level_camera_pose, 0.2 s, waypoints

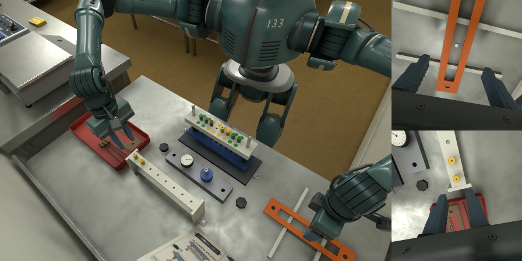R -237 541 363, 12 99 -11, -65 0 -76, 27. L 272 628 151, -2 100 0, -63 -1 -77, 79. Base. Camera 730, -5 81 59, 100 6 0
R441635341512599489435500424027 L568657288498600500437499423079 B500500500

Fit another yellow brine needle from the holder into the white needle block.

R449637333503600498437500423027
